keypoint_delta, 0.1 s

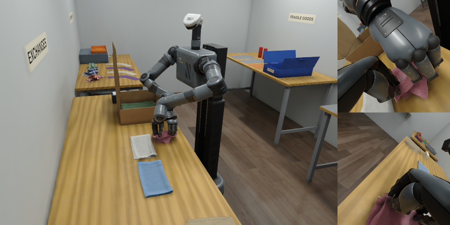R 38 798 1468, 0 100 0, 26 0 -97, 2, tips 15 38 123, 24 56 125, 6 57 125, -13 52 121. L -50 797 1443, 0 100 1, 27 1 -96, 0, tips 17 -35 124, 24 -52 125, 6 -52 126, -13 -48 121. Base. Camera 860, 1 41 91, 100 -1 0

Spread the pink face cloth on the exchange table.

R499493503503500493501499502t506533484i498480491m500490495r501496498 L499493503500500501502501492t505465483i498524488m500512494r500500500 B500500500
